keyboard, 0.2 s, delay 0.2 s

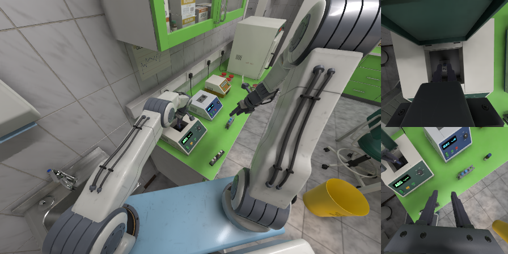R 251 498 522, -18 90 39, 96 8 26, 34. L -82 671 607, -21 97 15, 57 0 82, 12. Camera 1634, 0 76 65, 100 0 0

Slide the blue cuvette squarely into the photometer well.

L> f5 x3
